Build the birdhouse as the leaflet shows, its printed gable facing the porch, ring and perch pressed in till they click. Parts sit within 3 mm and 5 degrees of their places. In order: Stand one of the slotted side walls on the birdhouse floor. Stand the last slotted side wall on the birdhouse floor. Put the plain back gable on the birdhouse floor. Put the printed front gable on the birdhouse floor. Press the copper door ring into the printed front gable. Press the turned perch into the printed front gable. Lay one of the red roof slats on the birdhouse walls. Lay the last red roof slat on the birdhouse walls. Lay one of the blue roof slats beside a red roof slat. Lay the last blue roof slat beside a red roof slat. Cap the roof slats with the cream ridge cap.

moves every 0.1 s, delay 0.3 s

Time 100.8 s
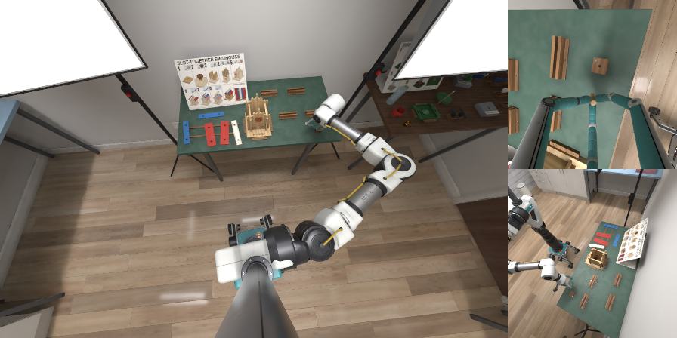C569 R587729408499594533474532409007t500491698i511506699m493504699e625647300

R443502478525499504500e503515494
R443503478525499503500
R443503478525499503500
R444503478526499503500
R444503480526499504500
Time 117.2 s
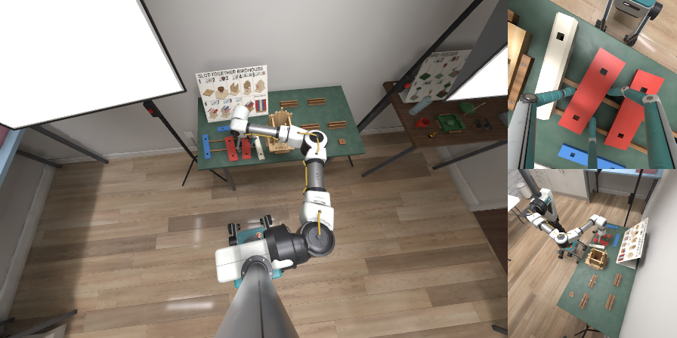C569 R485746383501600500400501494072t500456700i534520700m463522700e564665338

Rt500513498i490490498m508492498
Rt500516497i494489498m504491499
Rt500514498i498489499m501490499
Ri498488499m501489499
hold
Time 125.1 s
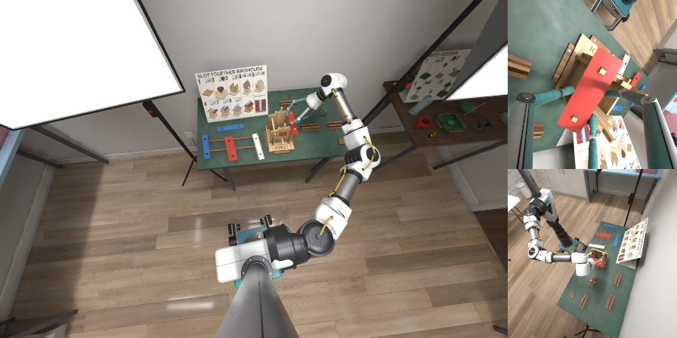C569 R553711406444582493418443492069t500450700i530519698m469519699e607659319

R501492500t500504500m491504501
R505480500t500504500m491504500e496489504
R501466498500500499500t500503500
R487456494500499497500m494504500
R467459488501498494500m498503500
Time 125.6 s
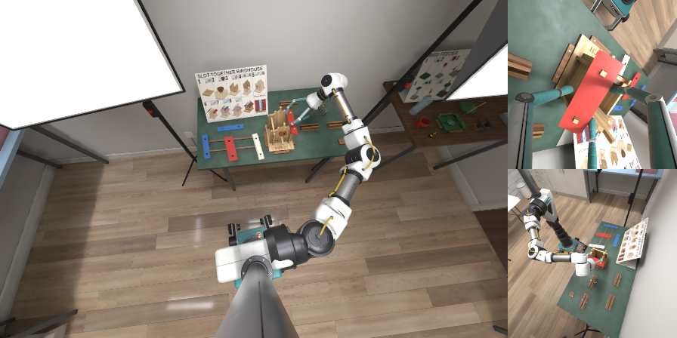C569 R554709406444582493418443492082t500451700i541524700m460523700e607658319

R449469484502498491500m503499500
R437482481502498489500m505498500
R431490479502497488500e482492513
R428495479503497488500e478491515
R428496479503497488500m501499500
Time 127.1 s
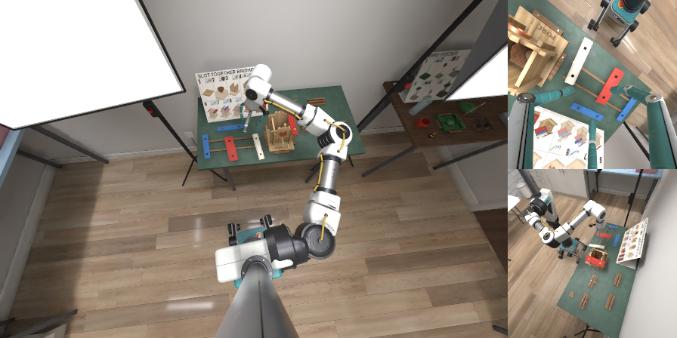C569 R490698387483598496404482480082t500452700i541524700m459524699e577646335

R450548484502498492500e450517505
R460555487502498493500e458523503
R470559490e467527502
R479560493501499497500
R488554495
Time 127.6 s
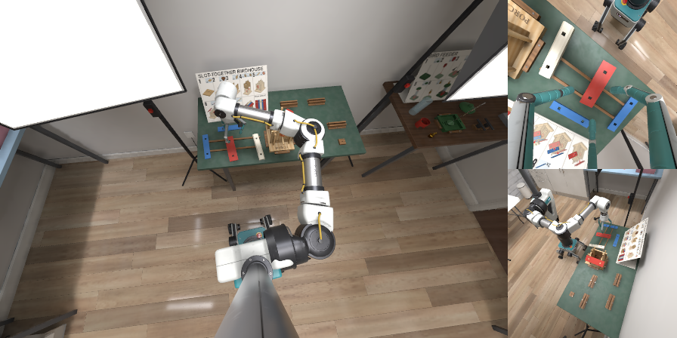C569 R468713381496600499403496477082t500452700i541524700m459524699e554648340

R493544496501500499500
R497530498
R499517498
hold
hold
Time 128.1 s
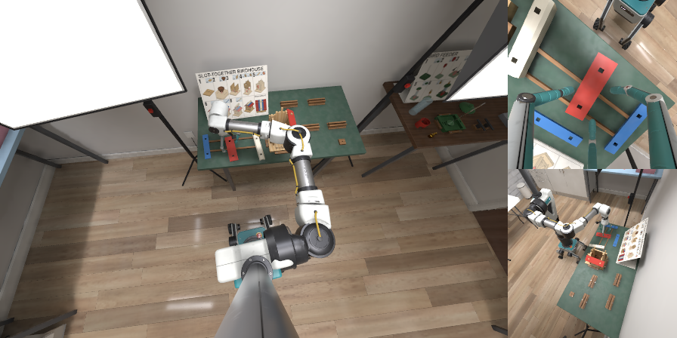C569 R461736379501600500403501476082t500452700i541524700m459524699e544660340

hold
R499499499
R499500499
R499507499
R499516499
R499520499
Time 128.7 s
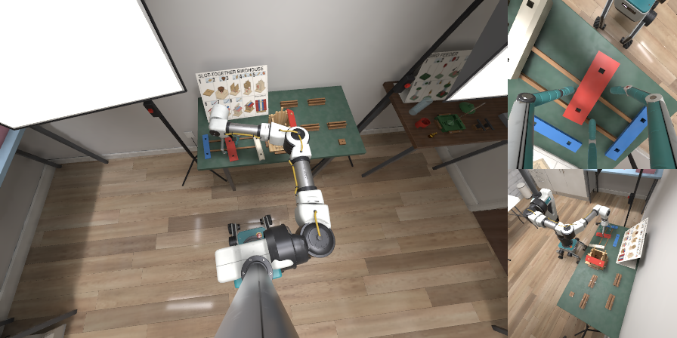C569 R461738379501600500403501476082t500452700i541524700m459524699e544661340

R499518499
R499512499
hold
hold
R500499499
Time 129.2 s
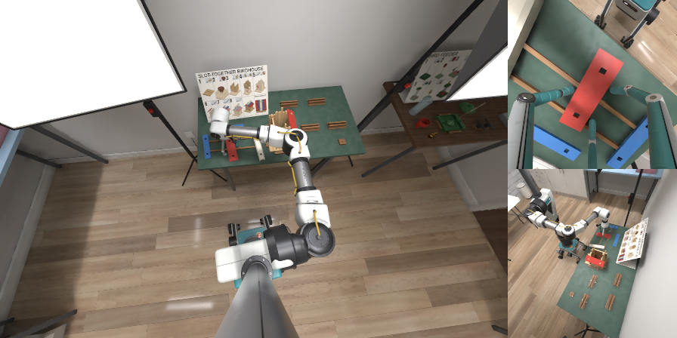C569 R461744379501600500403501476082t500452700i541524700m459524699e544664340

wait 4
R500499499
hold
hold
Rt500505500i496497500m504497500
hold
Rt500505500i496497500m504498500
Rt500505500i495498500m505498500
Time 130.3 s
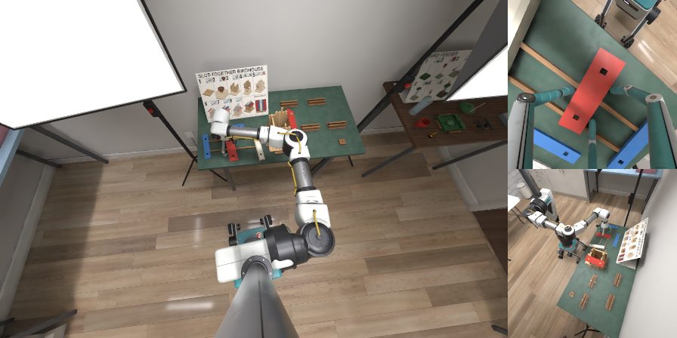C569 R461745379501600500403501476081t500453700i540523700m459523700e544665339

Rt500500499i495497500
Rt500499500i500500499m504497500
Ri502500500m504496500
Rm504497500
Ri499499500m501499500
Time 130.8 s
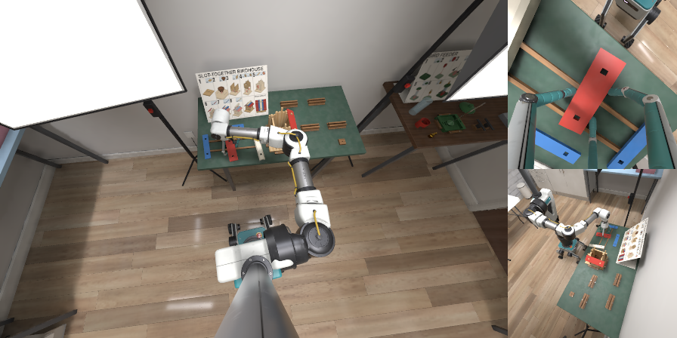C569 R461745379501600500403501476071t500456699i534521700m465521700e544665339

Rt500506499i492495499m505497499
Rt500511499i487492498m510494498
Rt500513498i486492497m513491497
Rt500513498i492493498m510490497
Rt500516498i495491499m506489498
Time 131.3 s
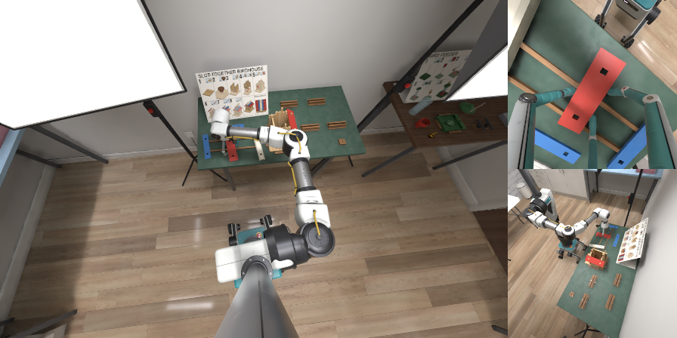C569 R461746379501600500403501476065t500456699i531519699m470520699e544665339

Rt500514498i499490499m503489498
Ri499489499m502488499
hold
Ri499490499m501488499
R500497500
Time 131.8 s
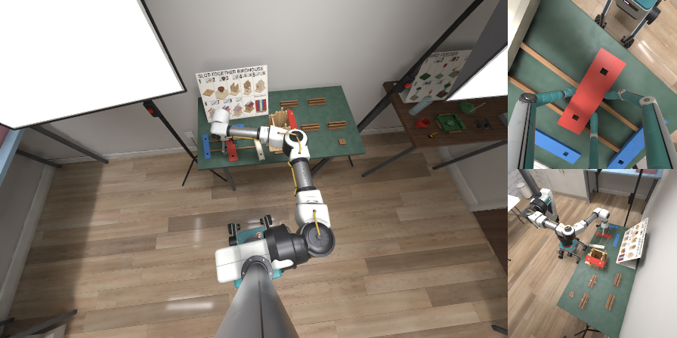C569 R461746379501600500403501476057t500457699i526518698m476518698e544665339

R505489501500500498500i500490499m500488499
R512479504501501496500e501485502
R525471509502502492500e502478503
R537468514502502488500
R545467518503503485500
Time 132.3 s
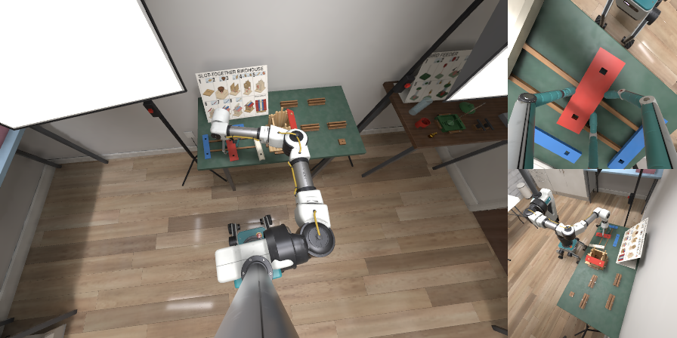C569 R463743380502600500403502476058t500455699i526518698m475517699e544663340

R549467520503503483500
R550466520503504483500
R551466520503504483500
R551467520503504483500e501477500
R551467520503504483500e501469498
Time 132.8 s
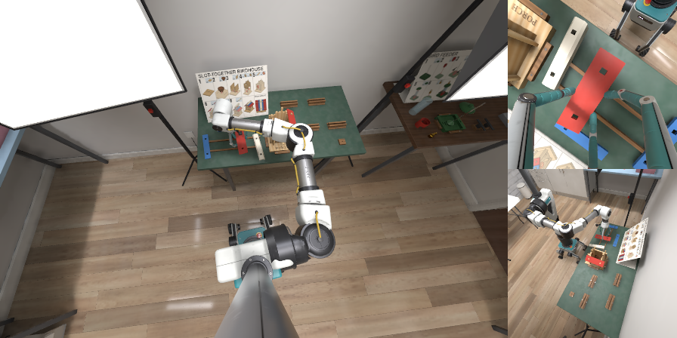C569 R479732386519598503404519480058t500455699i526518698m475516699e546655340

R550467520503504482500e497462496
R550467520503504483500e495463496
R547469519503503484500e492463495
R544473517503503485500e495473495
R536481513502502489500e498484497
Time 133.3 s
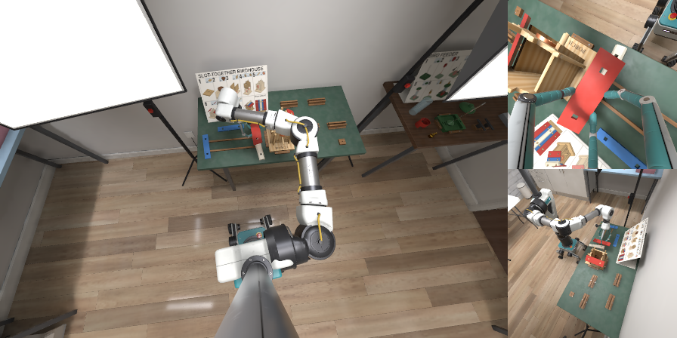C569 R504717396544590505411544487058t500455699i526518698m475517699e548641339

R527490508502502492500e501495499
R516496505e501500500
hold
hold
hold
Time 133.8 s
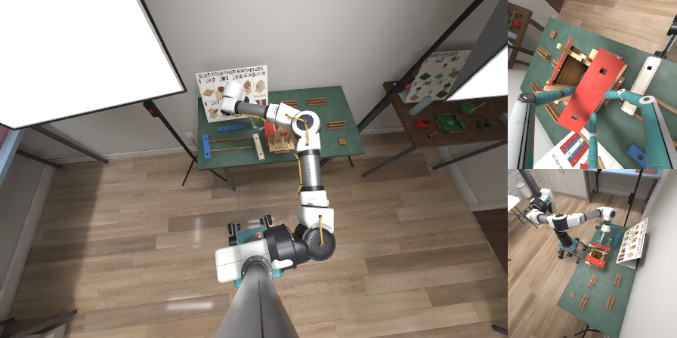C569 R519710402556582506418557491058t500455699i526518698m475517699e547633338

R499499498
hold
R500502499
R503506500499499499500
R504508500498499499500
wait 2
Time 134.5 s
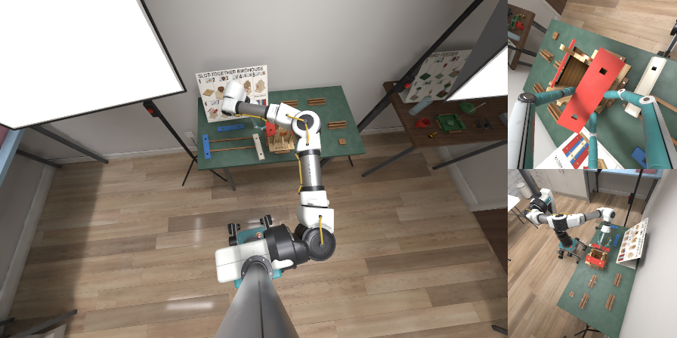C569 R520710402557582506419557491058t500455699i526518698m475517699e548634338

R499499499
hold
hold
hold
hold
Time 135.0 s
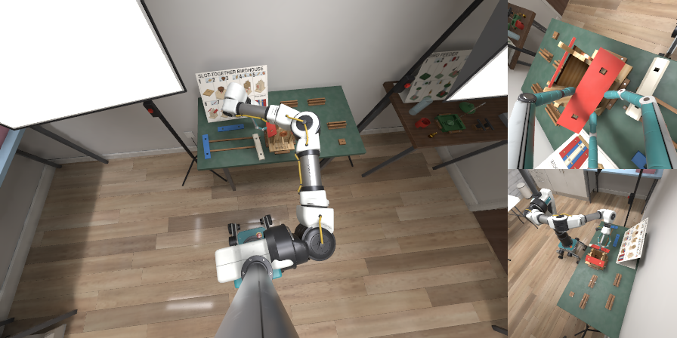C569 R521712402558582505419558489058t500455699i526518698m475517699e547635338

R500499498
hold
R500500499
R501501499
R502503499
R503503499
R503504499
R503504499i501490500m502489498
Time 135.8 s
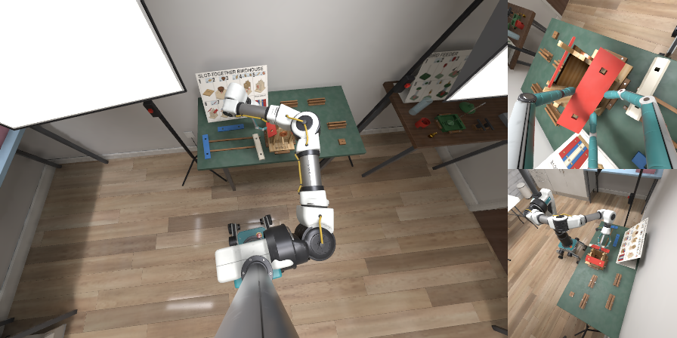C569 R521713402558582505419558489058t500455699i526518698m475517699e548635338

R503504499
R502503499
R499498499
R499498498
hold
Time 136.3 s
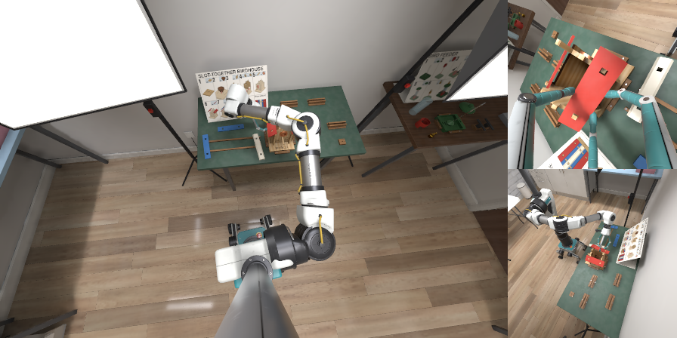C569 R522715403558581505419558489058t500455699i527517699m475516699e548636339

hold
hold
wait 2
R499499498
hold
R500499497
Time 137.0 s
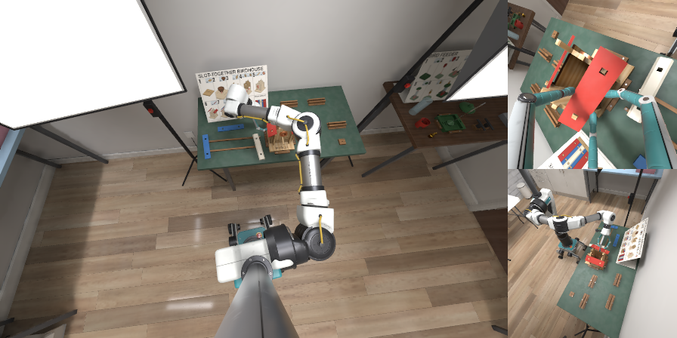C569 R522714402558581505419558489058t500455699i527517699m475516699e549636339

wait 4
R500499499501500500500
R500500498502499500500
R500500498503498499500
R500501497504498499500
R501501498504498498500
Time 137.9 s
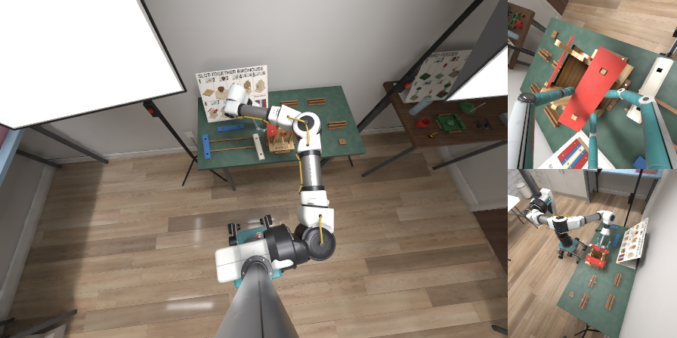C569 R522715402558581506419558490058t500455699i527517699m475516699e550636339

R501501498504498498500
R501501498503498499500
R500500498503498499500
R500500498
hold
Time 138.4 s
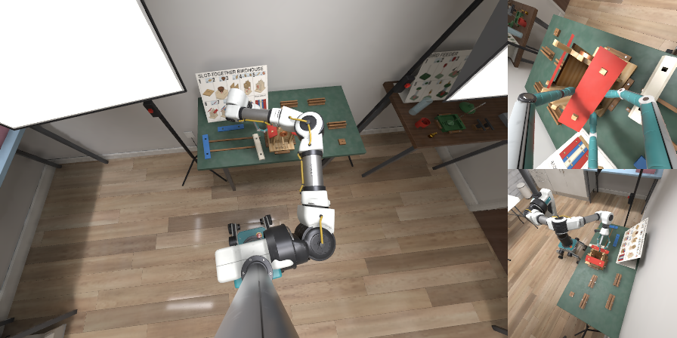C569 R523715402559580511421560490058t500455699i527517699m475516699e551636339

hold
hold
Rt500508499i500495499m500495499
Rt500499500i499500500m500500501
Ri501500500m499500500
R499498499501499500500t500499500i502501500m498501500
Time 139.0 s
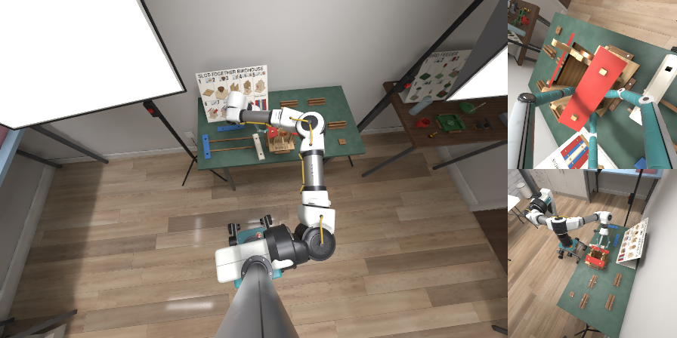C569 R523716402559579514421561490060t500453699i527518699m475517699e552635338

Rt500499500i503501500m497501500
Rt500498500i504501500m497501500
R500499498500500500500t500495500i509504500m491504500
Rt500496500i509504500m489505500
Rt500499500
Rt500503500
R495496499500501500500t500504500m498500500
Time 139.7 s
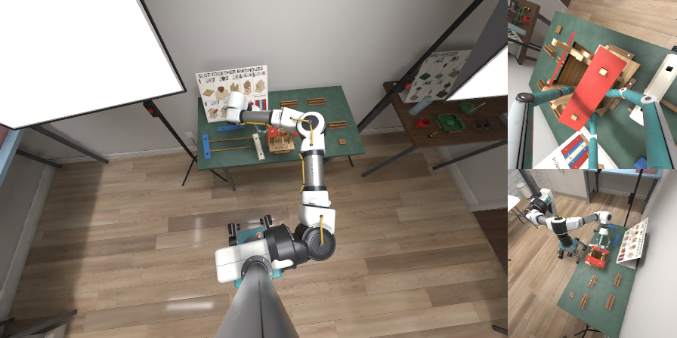C569 R523716402559579515421561490069t500451699i532519699m471519699e553635338

R488491499501504501500t500505500
R480490499502508503500
R475495500503513505500
R473502501504517507500
R472507502505520508500
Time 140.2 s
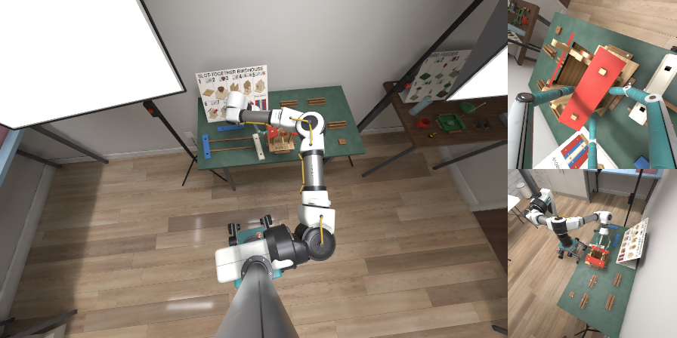C569 R522715402559579514421561491079t500452699i538523699m462523699e551635338

R472509501506521509500
R472510501506521509500e473513500
R473510501506521509500e474511499
R474510501505521509500
R473510501505521509500
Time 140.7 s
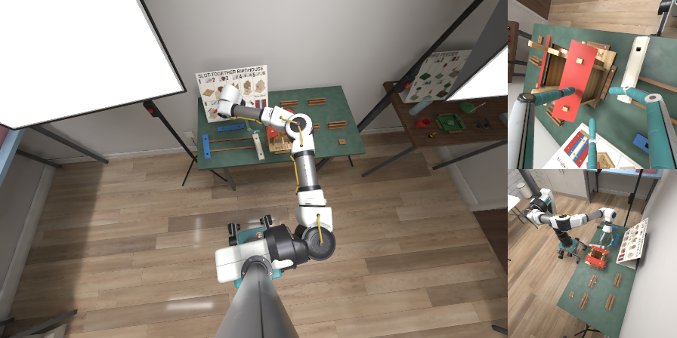C569 R511716402554584506416553513077t500454699i538523699m461523699e542639339

R473510501506522509500
R474511501506522509500
R474511501506521509500
R474510501506521509500
R473511500505521509500
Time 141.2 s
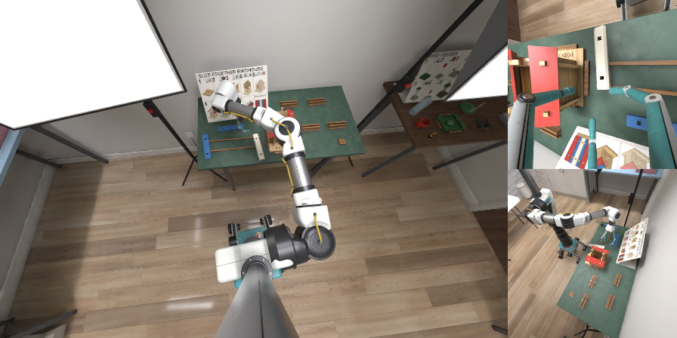C569 R500721403543590497419540542077t500454699i539523699m461523699e532643338

R474510500505521509500
R474511500505521509500
R474511500506521509500
R474510500506521509500
R474510500506521509500e494505498
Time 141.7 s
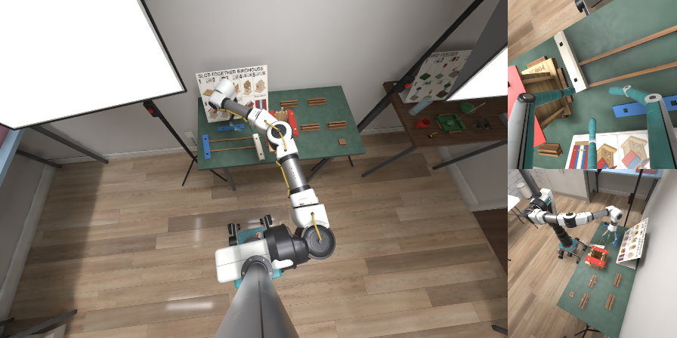C569 R487727404529595493433525570077t500454699i539523699m461523699e524649337

R474511499506521509500e495504500
R474511499505521509500
R474511499505521509500
R474511499505521509500
R476511499505520509500
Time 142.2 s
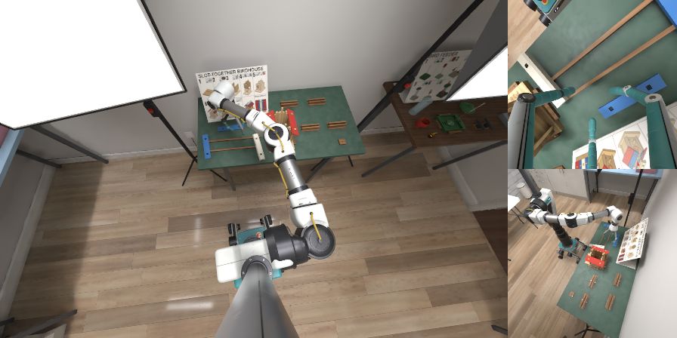C569 R477732404516598494453513587077t500454699i539523699m461523699e523650337

R480510499505517507500
R485511498504512506500
R491509498502507504500
R495506498501504502500
hold
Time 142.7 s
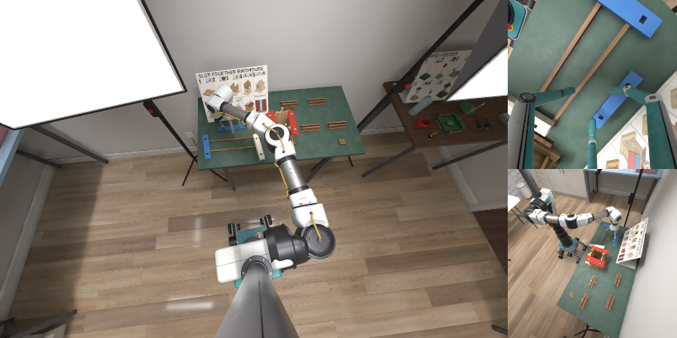C569 R465737405503600498480502598077t500454699i539523699m461523699e525653337

hold
hold
hold
hold
hold
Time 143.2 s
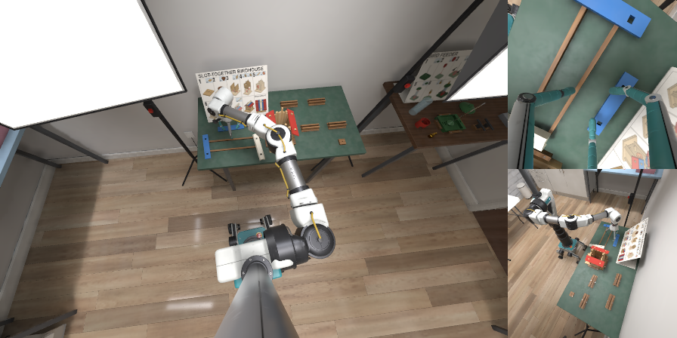C569 R463740405500600500485500599077t500454699i539523699m461523699e526654337

R501499498
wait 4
Rt500505500i508504500m492504500
Rt500508499
Rt500509499i508504500m492504500
Rt500509499i508504500m492504500
Rt500509499i508504500m493504500
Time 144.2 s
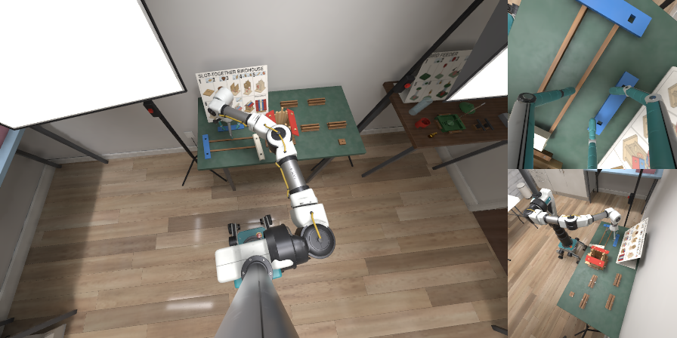C569 R464740405500600500485500599079t500455699i540523699m460523699e526654338

Rt500508499i507505500m493505500
Rt500508498i507505499m493505499
Rt500508498i507505499m492504499
Rt500508498i508504499m492504499
Rt500508498i508504499m492504499
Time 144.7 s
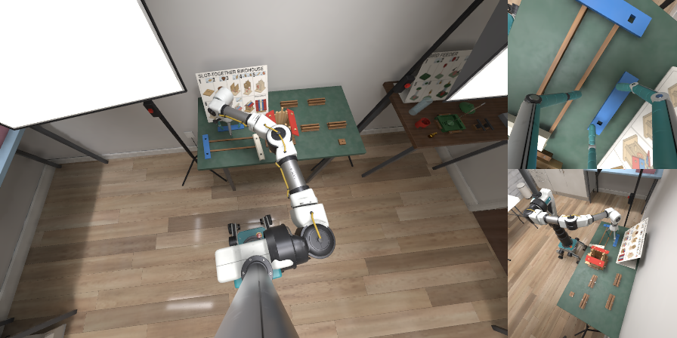C569 R464740405500600500485500599089t500470698i553530699m447530699e526654338

Rt500508498i508504499m493504499
Rt500508498i506504499m495503499
Rt500507498i505503499m496503500
Rt500506498i504502500m497502500
R499503499t500516496i508505500m492505500
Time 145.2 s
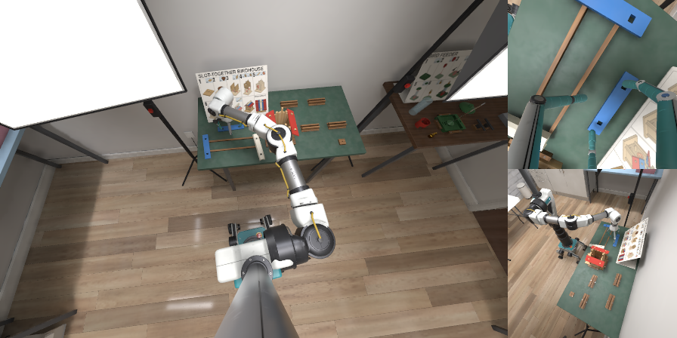C569 R464740405500600500485500599099t500484694i566538698m434538697e526654338

R499511499t500515497i508504500m492504500
R499518499t500515497i508504500m492504500
R500522499t500515496i508504500m493504500
R501521499t500515495i508505499m493505499
R500517498t500515494i508505498m492505499
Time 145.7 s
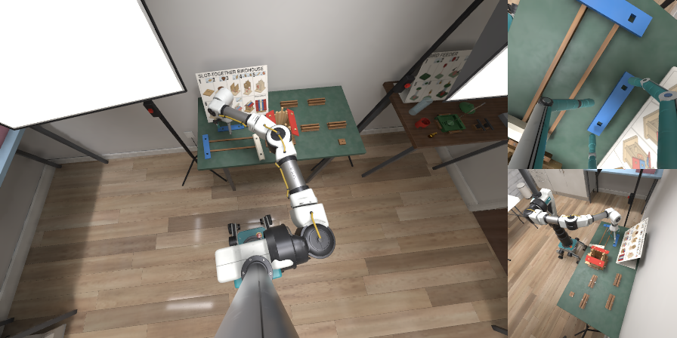C569 R464741405500600499485501599103t500502690i575544697m426543697e525655337

R500511498t500512495i508505498m493504499
Ri508505498m494504499
Ri507504498m495504499
Ri506504498m497503500
Ri507504498m498503501
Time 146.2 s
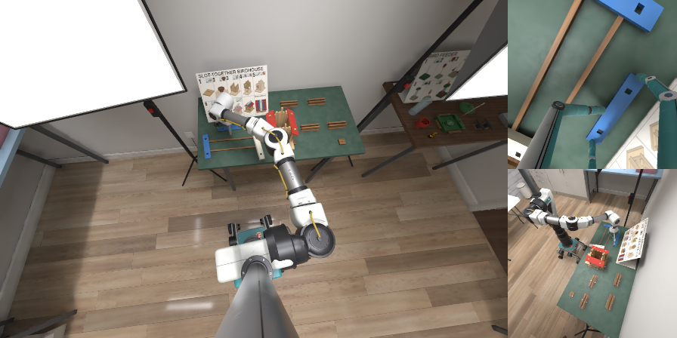C569 R463748406501600501485499599142t500526682i591552695m412551695e524659338

Ri504502498m499502501
Ri493496504m502499503
Ri488493506m504498503
Rm507495504
Rm509494504
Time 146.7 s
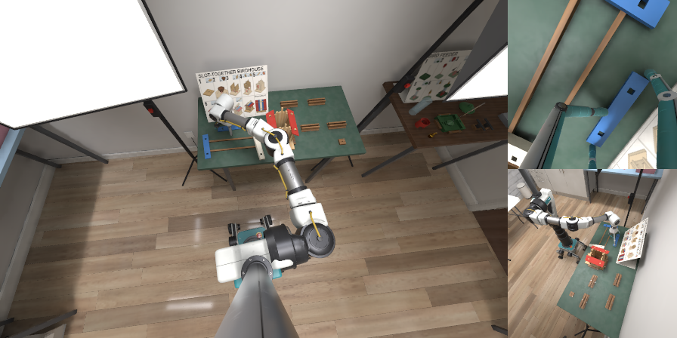C569 R464749406501600501485499599155t500528681i600557692m406555695e524660337

Rm509494503
R500502497m507496502
hold
Rm509497503
hold
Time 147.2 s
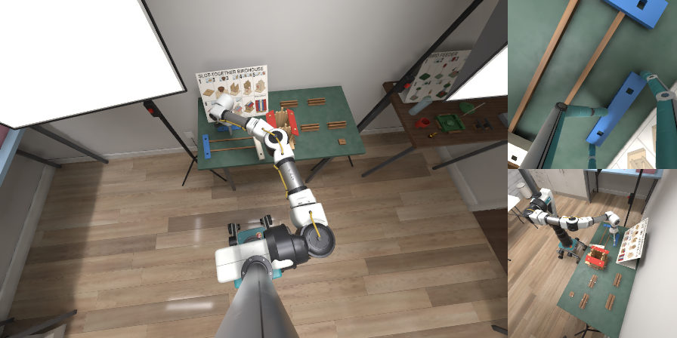C569 R464749406500600501485499599149t500528681i595554695m408552696e524660337

hold
R500487497e497492499
R501472497499499500500e502483501
R503452497m500500501e509472502
R507438497500497501500m500502501e517465503
R512432497501495502500m502502502
R518431497501492503500m505502503
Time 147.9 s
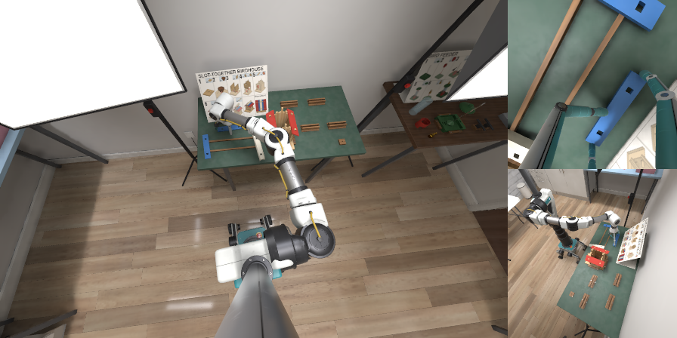C569 R464746405500600500485500599147t500528681i595552695m409551696e525657337

R526433498503489504500m508500504
R534437498503487505500m511498504
R542444497504483506500m507498502e561473498
R548451497505481507500e566477495
R551460497506479507500
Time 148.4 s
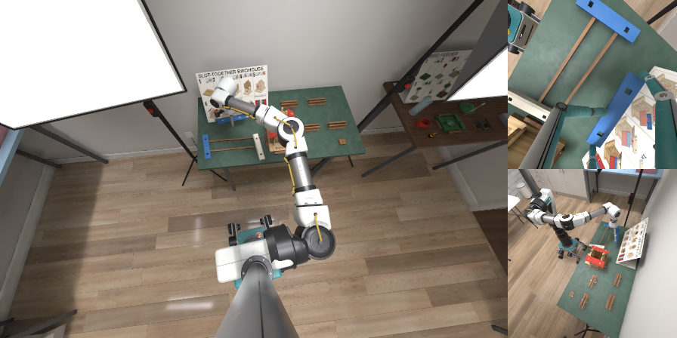C569 R469721405497600502477497597149t500528681i592551696m406555696e538642339

R553467497506479508500
R553475497506478508500
R553482497505478508500
R553487498506478508500e559508482
R553491498506478508500e553510482
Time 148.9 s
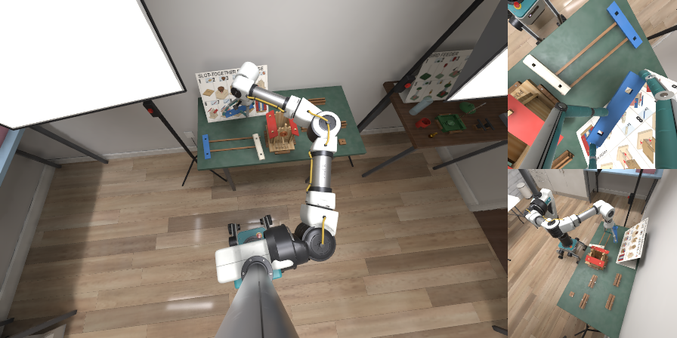C569 R489700405485598508451485586148t500528681i594552695m408554696e571633335

R553494498506478508500e550511480
R553497498506478508500
R553499499506478508500
R554500499506478508500
R554500499506478507500
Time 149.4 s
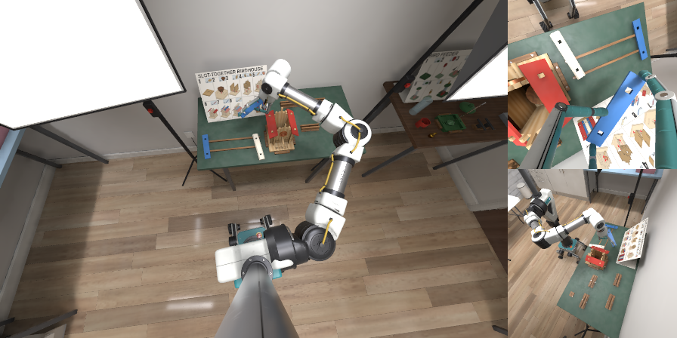C569 R508696405472596509431473567148t500528681i594552695m408554696e589636329

R553499499506478507500
R553499499506478508500e525511482
R553499499506478508500e520509485
R553500499506478508500e516509487
R552501499507478508500e511510492
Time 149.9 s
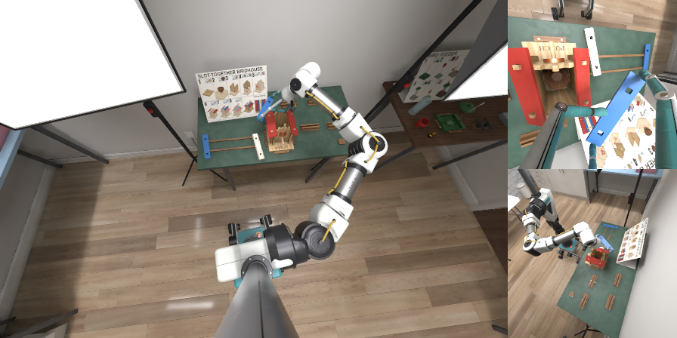C569 R528697405459591507418460541148t500528681i594552695m408554696e604643321

R553504499507478508500e506509496
R551508500506478507500
R543519500505482506500
R531530499504486504500
R516534498
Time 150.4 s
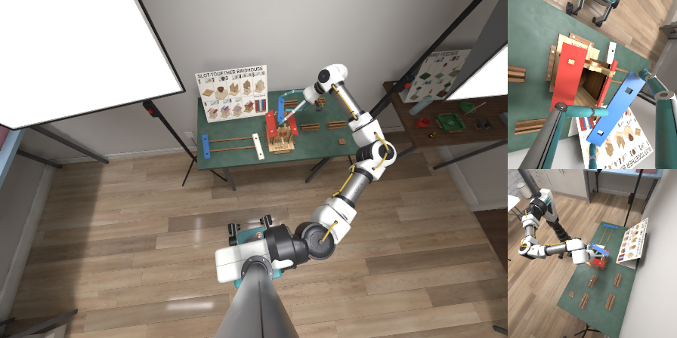C569 R550697405447585500415448510148t500528681i594552695m408554696e611646315

R505529498502496501500
R499518498
hold
hold
hold
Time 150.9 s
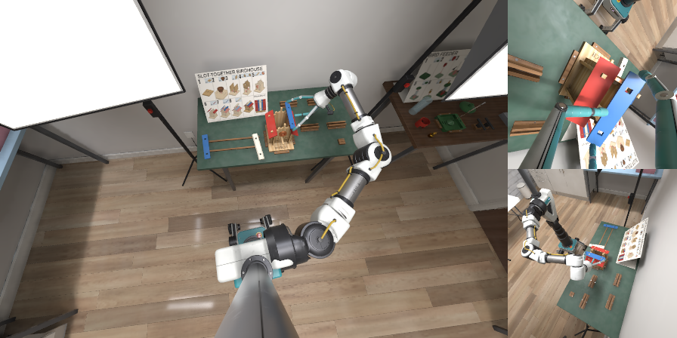C569 R561707405443582494419442492148t500528681i594552695m408554696e611651316

hold
hold
hold
R498498498
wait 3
R496501498499501499500
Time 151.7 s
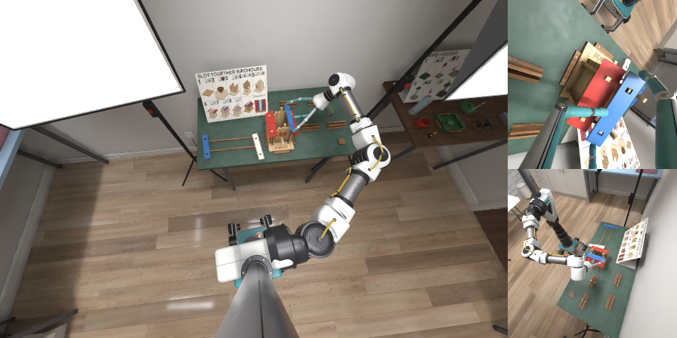C569 R561710405443582494419442491148t500528681i594552695m408554696e611653316

R494504498499502498500
R493504498
hold
R498500498
hold
hold
